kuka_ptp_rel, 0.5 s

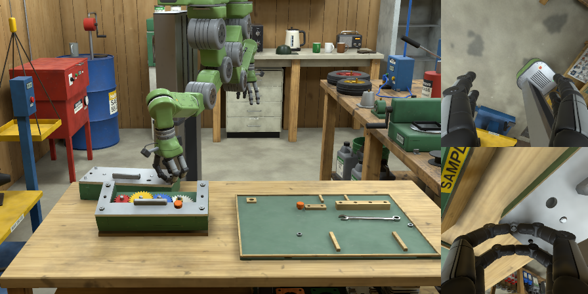R joints 93 -33 87 49 129 141 -116, 74 -542 929, 7 11 -99, -86 52 0, 8, tips 19 -12 129, 18 12 129, -18 7 126, -18 -6 126. L joints 92 -51 81 88 71 -161 110, 69 468 978, 0 0 -100, 66 -76 0, 126, tips 18 74 147, 18 -74 147, -18 -74 147, -18 74 147. Torso joints 770. Base. Camera 633 -1850 1498, -28 91 -31, 96 29 0

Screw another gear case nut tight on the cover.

R: PTP_REL {A1 0.91, A2 4.76, A3 -15.32, A4 17.07, A5 2.48, A6 1.57, A7 54.93}
R: GRIP(0.0)
R: SET_thumb({thumb_x 0.1, thumb_y 0.8, thumb_z 1.3})
R: SET_index({index_x 0.0, index_y 0.2, index_z 1.4})
R: SET_middle({middle_x 0.0, middle_y 1.2, middle_z 2.5})
R: SET_ring({ring_x 0.0, ring_y -1.0, ring_z 2.1})
L: PTP_REL {A1 0.02, A2 -0.05, A3 0.01, A4 0.04, A5 0.01, A6 -0.01, A7 -0.01}
